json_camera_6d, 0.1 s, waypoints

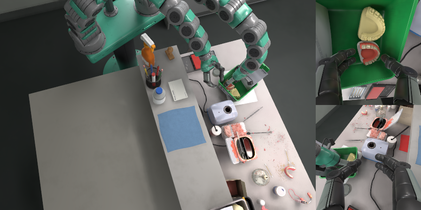R 300 -116 1100, 49 73 48, -77 62 -15, 31, tips 0 -25 146, 12 23 146, -12 24 146. L 418 -127 1260, -20 37 91, -81 47 -36, 60, tips 0 39 145, 12 -38 146, -12 -38 147. Camera 1209, 1 -29 -96
{"right": {"position": [0.300, -0.116, 1.100], "rotation": [0.408, 0.292, -0.865, -0.769, 0.621, -0.153], "gripper": 0.031, "thumb": [0.000, -0.025, 0.146], "index": [0.012, 0.023, 0.146], "middle": [-0.012, 0.024, 0.146]}, "left": {"position": [0.418, -0.127, 1.260], "rotation": [0.558, 0.805, -0.201, -0.806, 0.468, -0.364], "gripper": 0.060, "thumb": [0.000, 0.039, 0.145], "index": [0.012, -0.038, 0.146], "middle": [-0.012, -0.038, 0.147]}}

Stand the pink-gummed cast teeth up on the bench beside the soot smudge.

{"right": {"position": [0.300, -0.116, 1.100], "rotation": [0.410, 0.293, -0.864, -0.771, 0.617, -0.157], "gripper": 0.031, "thumb": [0.000, -0.024, 0.146], "index": [0.012, 0.023, 0.146], "middle": [-0.012, 0.024, 0.146]}, "left": {"position": [0.418, -0.124, 1.265], "rotation": [0.731, 0.662, -0.165, -0.661, 0.626, -0.414], "gripper": 0.059, "thumb": [0.000, 0.039, 0.145], "index": [0.012, -0.037, 0.146], "middle": [-0.012, -0.038, 0.147]}}
